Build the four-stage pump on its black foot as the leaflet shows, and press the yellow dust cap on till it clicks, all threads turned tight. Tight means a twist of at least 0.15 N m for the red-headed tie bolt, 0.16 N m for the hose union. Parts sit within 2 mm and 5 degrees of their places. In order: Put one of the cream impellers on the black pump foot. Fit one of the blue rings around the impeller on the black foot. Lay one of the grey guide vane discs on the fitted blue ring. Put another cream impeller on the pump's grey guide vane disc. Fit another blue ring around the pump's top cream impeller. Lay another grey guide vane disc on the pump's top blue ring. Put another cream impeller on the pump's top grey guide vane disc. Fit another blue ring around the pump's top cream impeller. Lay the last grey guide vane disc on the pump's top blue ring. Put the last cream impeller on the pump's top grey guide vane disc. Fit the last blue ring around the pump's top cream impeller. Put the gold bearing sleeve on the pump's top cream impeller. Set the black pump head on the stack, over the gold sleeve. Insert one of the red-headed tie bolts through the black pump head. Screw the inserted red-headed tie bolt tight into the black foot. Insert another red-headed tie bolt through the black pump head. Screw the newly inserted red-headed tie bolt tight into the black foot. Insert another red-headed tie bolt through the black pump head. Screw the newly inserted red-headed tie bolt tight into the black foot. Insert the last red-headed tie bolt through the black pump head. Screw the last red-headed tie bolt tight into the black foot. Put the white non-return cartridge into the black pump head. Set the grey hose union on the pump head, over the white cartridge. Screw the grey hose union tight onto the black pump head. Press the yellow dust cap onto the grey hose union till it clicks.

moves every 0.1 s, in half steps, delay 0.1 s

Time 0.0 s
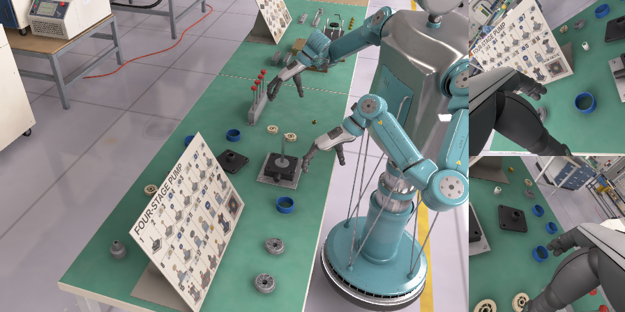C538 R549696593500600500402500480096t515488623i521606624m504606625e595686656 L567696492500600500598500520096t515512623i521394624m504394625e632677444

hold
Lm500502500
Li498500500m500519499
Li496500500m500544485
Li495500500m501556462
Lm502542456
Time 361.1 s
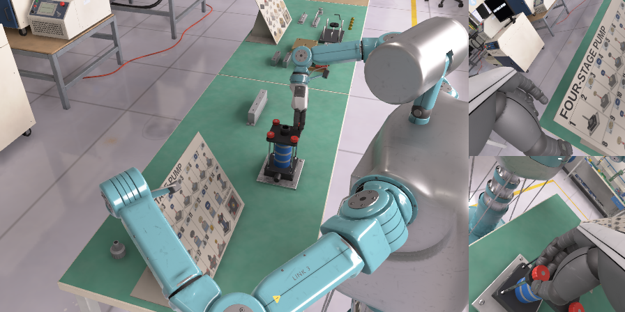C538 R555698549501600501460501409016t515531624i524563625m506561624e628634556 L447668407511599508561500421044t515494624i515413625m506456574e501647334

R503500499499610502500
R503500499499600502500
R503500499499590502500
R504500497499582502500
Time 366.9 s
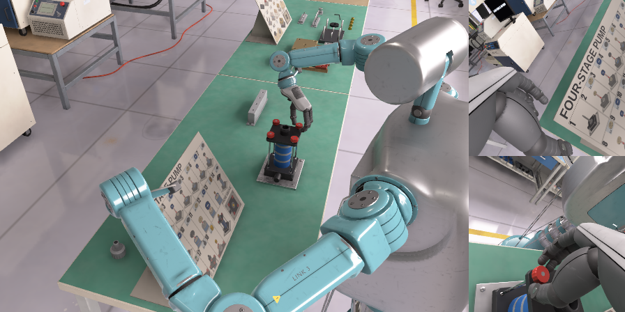C538 R555698548500600499556499417026t516526624i523567625m506567625e604635553 L447668407511599508562500421044t515494624i515413625m506456574e501647334

Rt500503500i500496500m500495500
Rt500498500i500496500
Ri500496500
R500500500500502500500t500506499i500499500m500498499
R499500502502510501500t501513497i499496498m500496497
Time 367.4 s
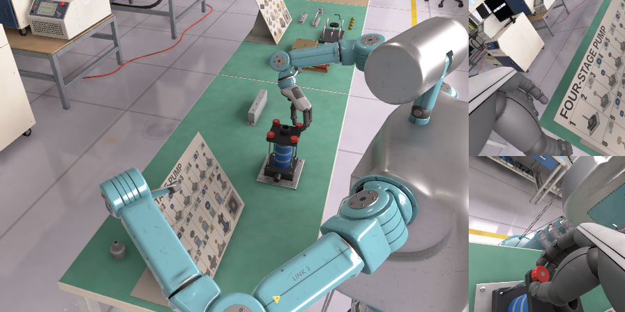C538 R555698548500600500555499417021t515526624i524563625m506562625e605635553 L447668407511599508562500421044t515494624i515413625m506456574e501647334

R499500502502548501500t501519495i499493497m500493496
R500500500500590500500t501516495i499492497
R502500501500612500500t502516495i499491497m500492497e591500516
R502500501500618500500
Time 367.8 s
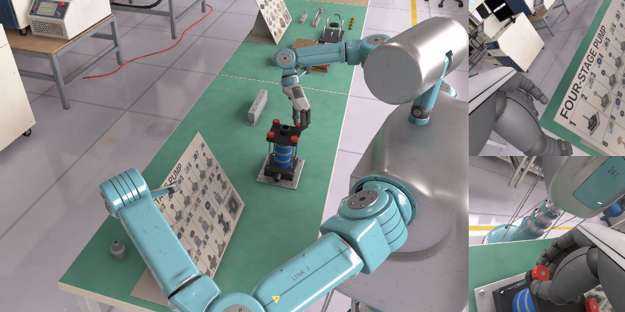C538 R555698548500600501513501401017t515530624i524563625m506561624e617635555 L447668407511599508561500421044t515494624i515413625m506456574e501647334

R502500501499618502500
R502500501499616502500i498492498e614496494
R503500499499608502500
R503500499499600502500
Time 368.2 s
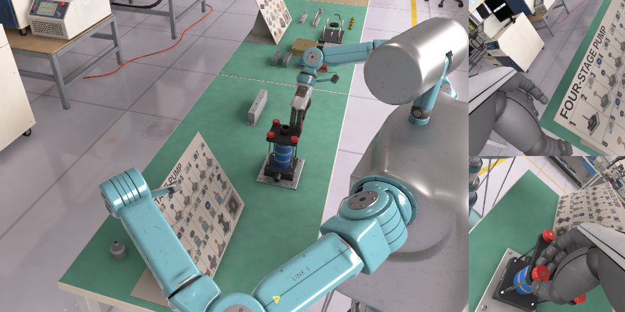C538 R555698549501600501433501426016t515530624i524563625m507561624e639635555 L447668407511599508561500421044t515494624i515413625m506456574e501647334

R503500499500592500500
R503500499500582500500
R504500497500578500500
R502500496500576500500
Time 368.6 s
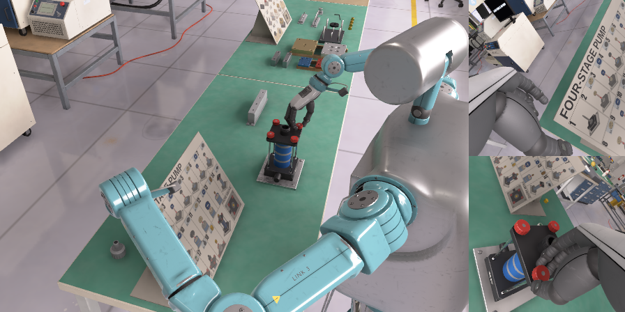C538 R556698549501600500402501483016t515531624i524563625m507562624e650636552 L447668407511599508562500421044t515494624i515413625m506456574e501647334

R502500496500576500500
R502500496502576501500
R502500496502580501500t504515495
R500500496500590500500
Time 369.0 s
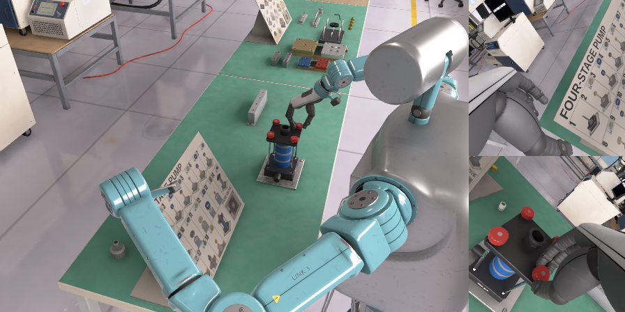C538 R556698548500600499408500539016t514531623i524563625m507562625e649636552 L447668407511599508562500421044t515494624i515413625m506456574e501647334

R500500496501600498500e422492520
R499500497501608498500
R497500496501614498500e376490513
R497500496501618498500
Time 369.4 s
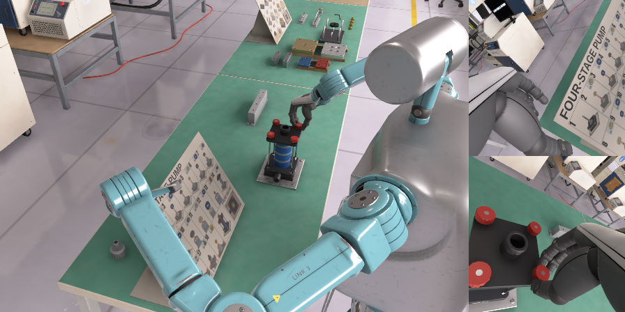C538 R556698548499600498460501592016t515531623i524563625m507562625e629635556 L447668407511599508562500421044t515494624i515413625m506456574e501647334

R497500496502618496500e378500493
R497500496502618496500e387484484
R497500496502610496500e401464478
R496498498502568496500e443464484
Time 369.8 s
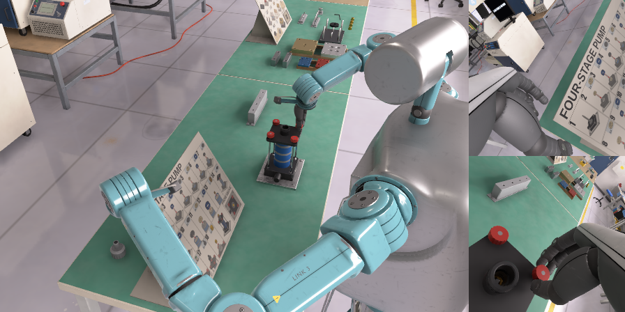C538 R556698548499600499545501590016t515531623i524563625m507562624e606631553 L447668407511599508562500421044t515494624i515413625m506456574e501647334

R498498499501526498500
hold
hold
Rt503510498i499493498m499495499
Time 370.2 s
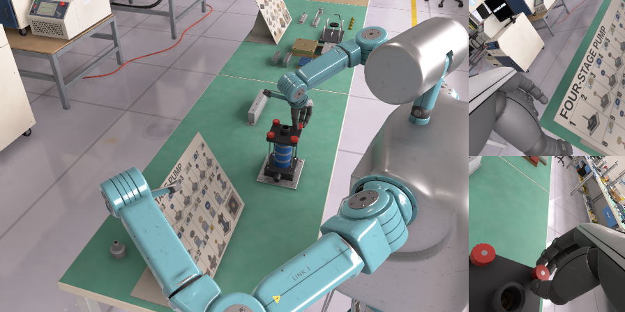C538 R556698548500600500562500578016t516531623i524563625m507561624e604629552 L447668407511599508562500421044t515494624i515413625m506456574e501647334

Rt503511498
Rt501506499i499496499m500497499
R498500499t500500499i499500500m501500500
Rt500499499i500501500m501501499
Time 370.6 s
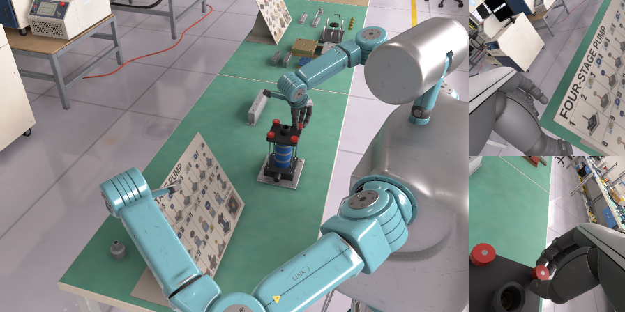C538 R556698548500600500562500578017t516530624i524564625m506562625e604629552 L447668407511599508562500421044t515494624i515413625m506456574e501647334

R498498499t500499500i500501500m500501500e496492498
R498494499500474500500t500498500i500502500m500502500e509476500
R499490502500426500500t500497500i500502500m500502500
R502490501500394500500i500503500m500503499
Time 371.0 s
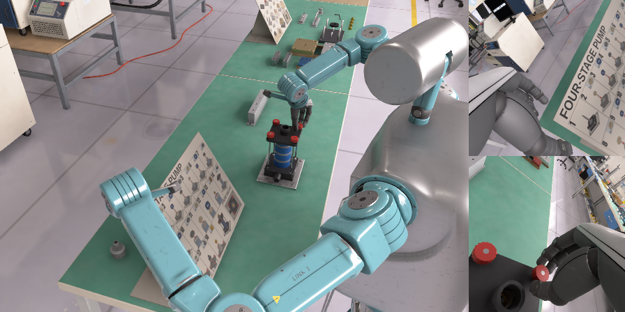C538 R555697548500600500550500587022t516528624i524566626m507565626e607626553 L447668407511599508562500421044t515494624i515413625m506456574e501647334

R504492500500384500500
R502494501500382500500i500501500
R502498501500382500500m500502500e627516503
R502500501499386502500t500499501
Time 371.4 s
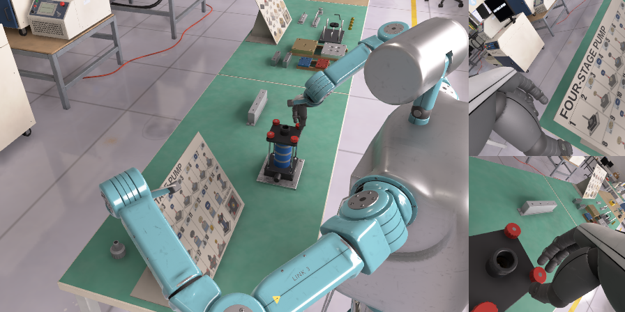C538 R556696548501600500466500594027t516526623i524569626m507567624e631627555 L447668407511599508561500421044t515494624i515413625m506456574e501647334

R502500501499394502500
R501500503499402502500t500499501m500501501
R503500504499412502500i500501500
R503500504497422501500
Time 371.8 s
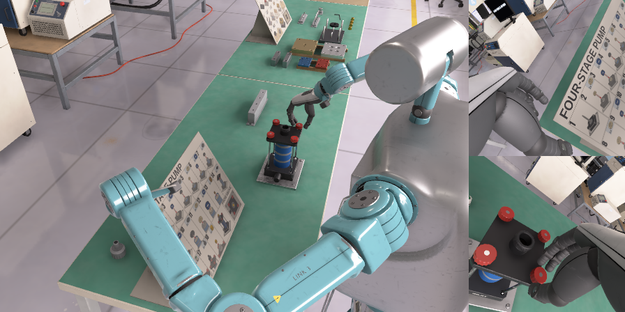C538 R556696548501600500410500544029t515525624i524569626m507569625e649633552 L447668407511599508561500421044t515494624i515413625m506456574e501647334

R503500504498424499500
R500500504500424500500
R500500504500424500500
R498500504500424500500
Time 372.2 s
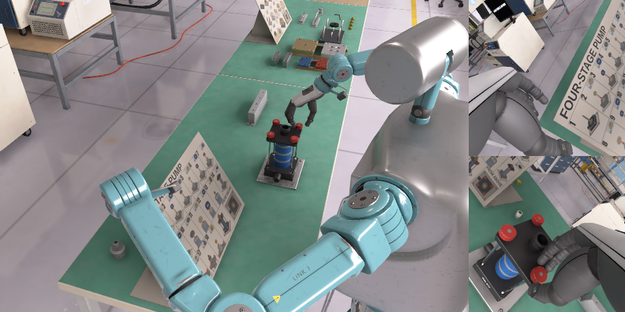C538 R557696548501600500401501489030t515525625i524570626m507569625e649633552 L447668407511599508562500421044t515494624i515413625m506456574e501647334

R499500502499416502500e458508512 Le501500498
R497500501499408502500
R497500501500402500500
R494498499500392500500
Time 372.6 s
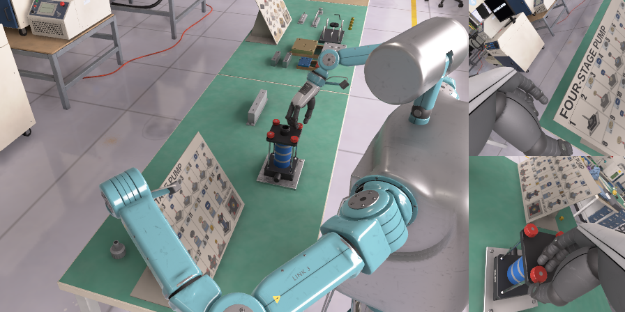C538 R556696549500600500427500432030t516525625i524570626m507569625e637634555 L447668407511599508562500421044t515494624i515413625m506456574e501647334

R496502495500384500500
R497506496500382500500e386500499
R499508497501382498500
R499512497503380499500e398496483
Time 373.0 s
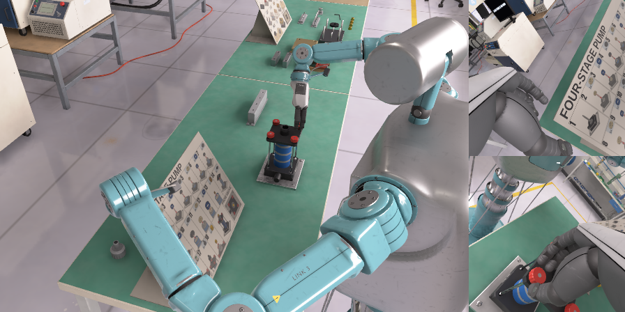C538 R555696548499600499503499400030t516525625i524570626m507569625e614635555 L447668407511599508562500421044t515494624i515413625m506456574e501647334

R498512499503402499500e422490482
R499506502503450499500e458492490
R501502503503486499500
hold
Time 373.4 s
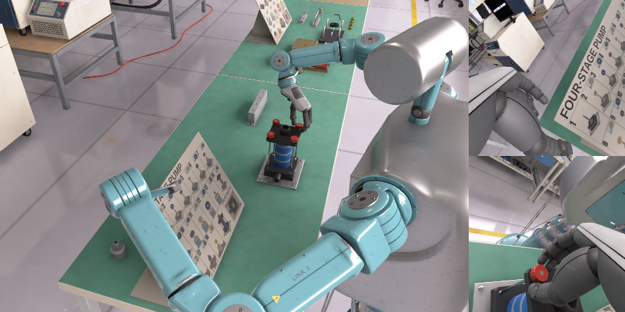C538 R555698548499600499555500417030t516525625i524570626m507569625e604634553 L447668407511599508562500421044t515494624i515413625m506456574e501647334

R500500500501500498500
hold
hold
Rt500506500i500494500m500495500
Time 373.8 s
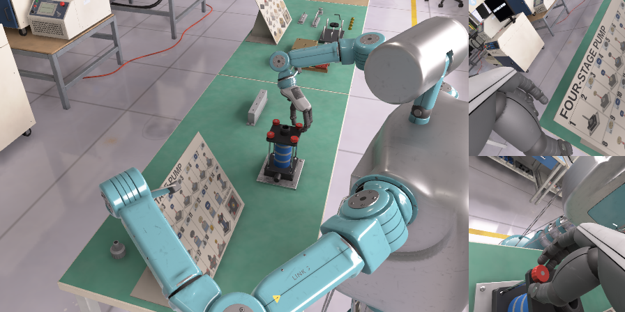C538 R555698548500600499555499417030t516525625i524570626m507569625e604634553 L447668407511599508562500421044t515494624i515413625m506456574e501647334

hold
Ri500494500m500494500
Rt500501500i500499500m500499500
Rt500507498i499496499m500497499
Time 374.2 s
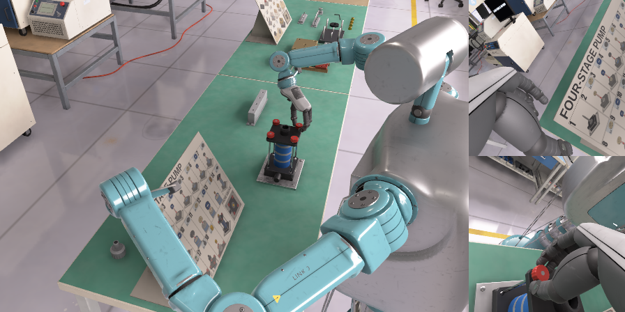C538 R555698548500600500555500417021t516529625i524565626m507564626e604634553 L447668407511599508562500421044t515494624i515413625m506456574e501647334

Rt501514495i499493497m499495497
Rt501518494i499491497m499493497
R500500500500508500500i499491497
R503498499500544500500t501512497i499493498m500497499
R503498499500582500500
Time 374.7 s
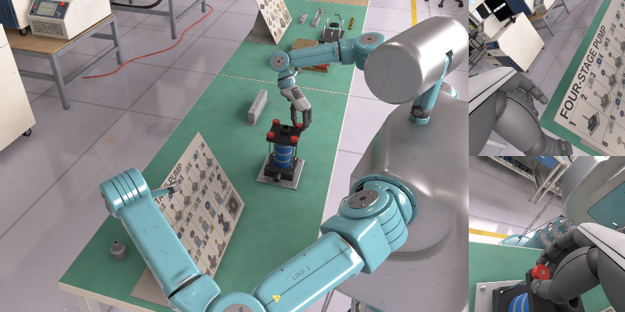C538 R555698548500600500550500413016t515531624i524564625m506561624e607634553 L447668407511599508562500421044t515494624i515413625m506456574e501647334

R503500499500600500500i499492498e582500515
R502500501500606500500t503515496m500496499
R503498499500606500500t504517495i498491498
R503500499500606500500t504518494i498491497m500495498
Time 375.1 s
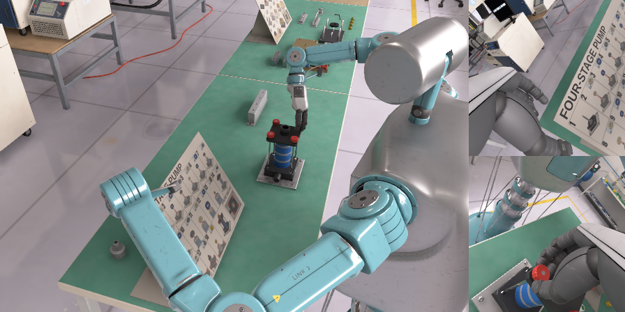C538 R555698549500600501479501402016t514531624i525563625m506562624e625634556 L447668407511599508561500421044t515494624i515413625m506456574e501647334

R503500499499608502500e596496493
R503500499499606502500i498490497
R504500497499596502500
R502500496499584502500
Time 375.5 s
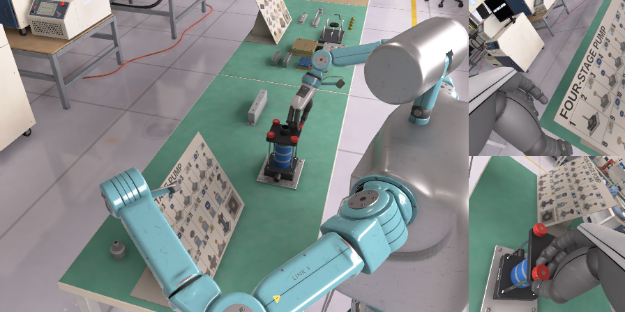C538 R556698549501600501416501445016t514532624i524564625m506562624e644634554 L447668407511599508561500421044t515494624i515413625m506456574e501647334

R502500496500578500500t505517495
R502500496500576500500
R502500496499576502500
R500500496499578502500
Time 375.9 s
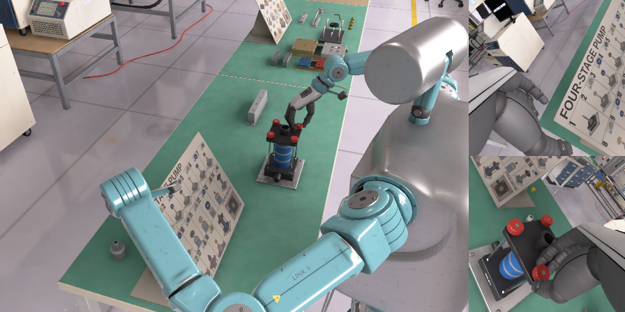C538 R556698549501600500400501500016t514532624i524564625m506562624e651635552 L447668407511599508562500421044t515494624i515413625m506456574e501647334

R500500496500582500500
R500500496500586500500
R498500495500594500500
R497500496502602501500
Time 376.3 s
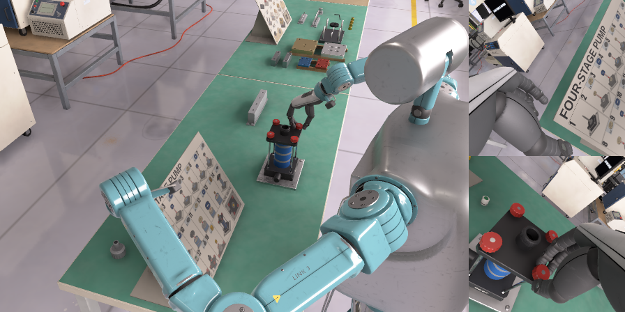C538 R556698548500600499419501558016t514532624i524564626m506562624e644635554 L447668407511599508562500421044t515494624i515413625m506456574e501647334

R497500496503606499500e390490517
R497500496501600498500t506516494i498489496
R496498498503562499500
R498498499502522501500
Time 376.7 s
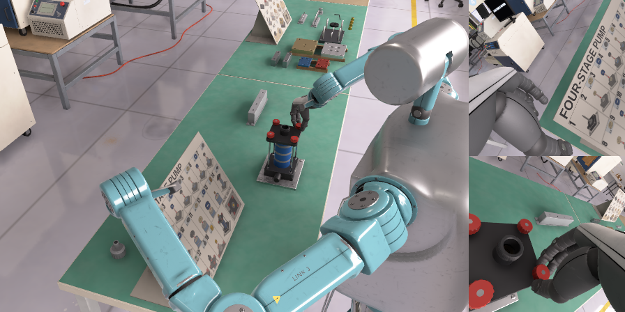C538 R556698548500600499477501597016t514532624i524564625m506562624e625634556 L447668407511599508562500421044t515494624i515413625m506456574e501647334

R498498499500504500500
hold
hold
Rt505513497i498492498m500496499
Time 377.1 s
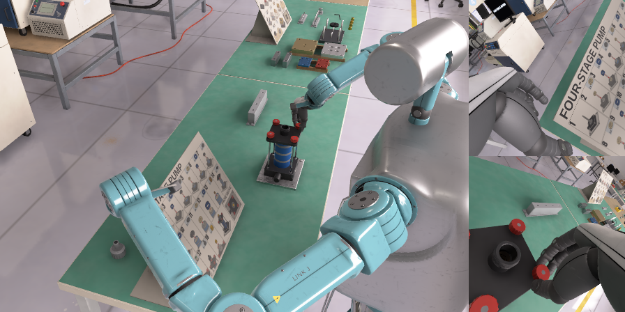C538 R556698548500600500481500598016t514531624i524564625m506562624e624634556 L447668407511599508561500421044t515494624i515413625m506456574e501647334

Rt502504499i499497499m500499499
Rt500499500i500501500m500501500
R498496499500496500500t500499500i500501500m500501500
R498494499500474500500t500498500i500502500m500502500
R500494500500448500500t500498500i500502500m500502500
R500502500500436500500t501497500i500504500m500503500
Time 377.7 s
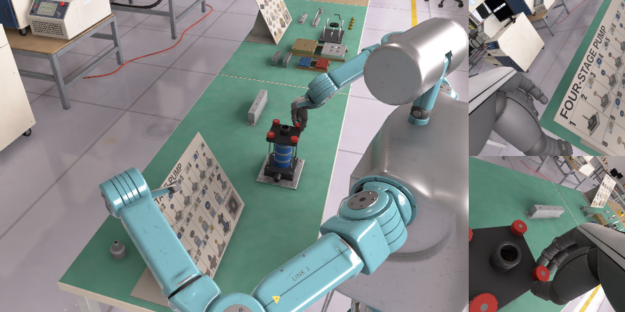C538 R556698548500600500468500595021t514529624i524566625m506565625e630634556 L447668407511599508562500421044t515494624i515413625m506456574e501647334

R502508501500438500500i500502500m500503500
R502506501499460502500t501498500
Rt500498500
Rt500498500i500501500m500501500
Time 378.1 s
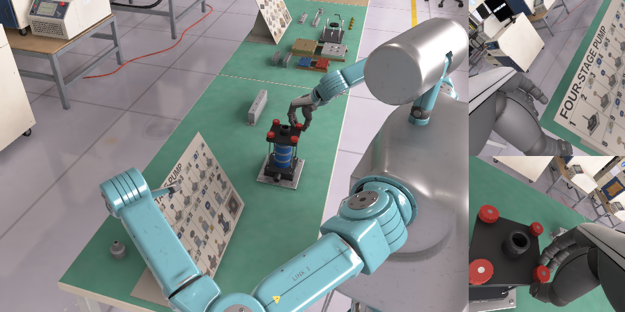C538 R556698548500600500437500578027t515526624i524569625m506568625e639635555 L447668407511599508562500421044t515494624i515413625m506456574e501647334

hold
R500502500t501502501i500497500m500498501
Rt501504501i500495500m500496501e496492500
R497500501t501505500i500495500
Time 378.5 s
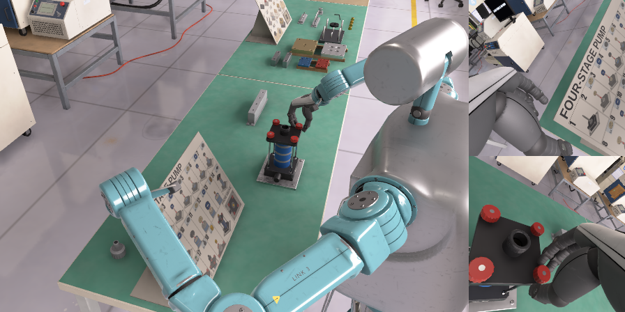C538 R556699548500600500437500578025t515526625i524567626m506567626e639635555 L447668407511599508562500421044t515494624i515413625m506456574e501647334

Rt500506500i500494500m500494500
Rt500506500i500495500m500494500
Rt500500499i500494500m500499500
Rt501513496i499494498m500494497
R501502498t503526490i498489495m500488494
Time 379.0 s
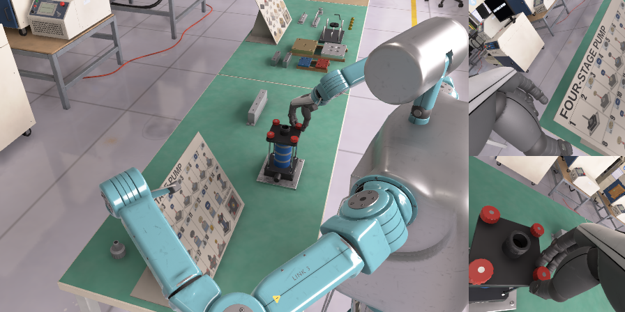C538 R555698548500600500437500578019t515528625i525562626m506563626e639634555 L447668407511599508562500421044t515494624i515413625m506456574e501647334

R501502498500502500500t503531488i497487494m500486493
Rt502525491i497489496m500489495
R500500500501504498500
R500500500501522498500i498488496m499488495
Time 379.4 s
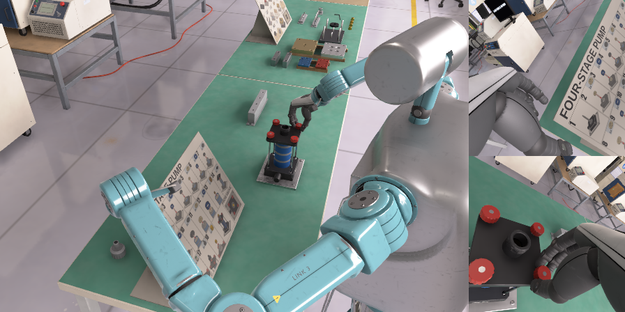C538 R556699548500600500438500579016t515531624i524562625m507562625e638634555 L447668407511599508561500421044t515494624i515413625m506456574e501647334

R498500499500544500500t502525490
R500500500500556500500t503526490m499487494
R500500500500560500500t506526490
R500500500500560500500t507528489i497487495m499485493
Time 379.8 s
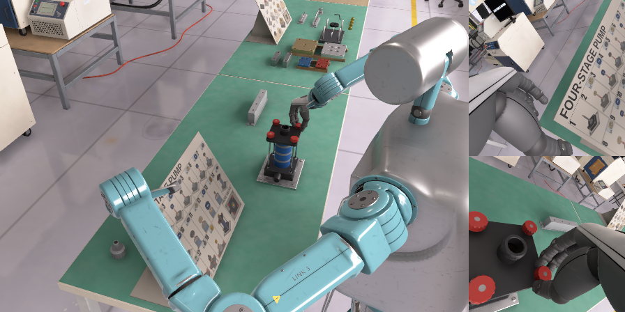C538 R555699548500600500466500594015t512532624i525561625m506563625e627634556 L447668407511599508562500421044t515494624i515413625m506456574e501647334

R500500500500558500500t509531487i496486495m499483492e438496497
R500498500501558498500t510532486i496486494m499482491
R503498499501560498500t512532486
R503500499500560500500t513532486
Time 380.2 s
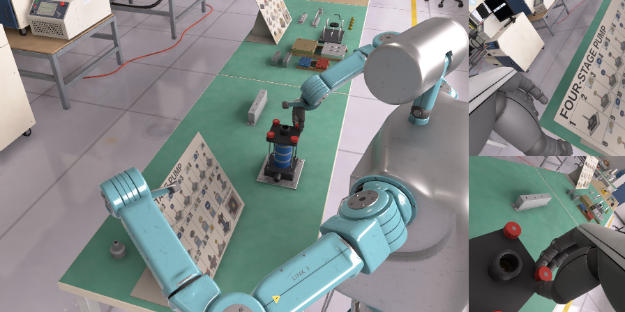C538 R555699548500600500509500600014t508532623i524559625m507564626e614635555 L447668407511599508562500421044t515494624i515413625m506456574e501647334

R504498497500556500500e459496492
R504498497498536499500t516532486m498481491
hold
Rt519531486
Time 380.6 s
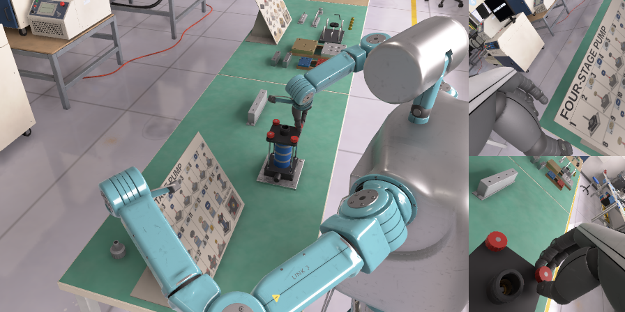C538 R555699548500600500540500592013t507533623i525560624m505563625e609634554 L447668407511599508562500421044t515494624i515413625m506456574e501647334

hold
Rt515524491i497488496m501486494
R503498499500502500500t505508498i499496499m501495498
Rt500499500i500501500m500501500
Rt500499500m500501500
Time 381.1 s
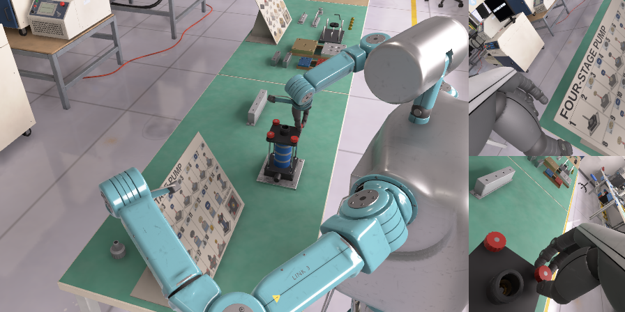C538 R555699548500600500540500591015t507532623i526561625m504564625e609634554 L447668407511599508561500421044t515494624i515413625m506456574e501647334

Rt500498500i499501500m499502500
Rt500498500i499501500m500503500
Rt501493500i499505500m500506500
R501498498t505493501i499507500m501504500e500492500
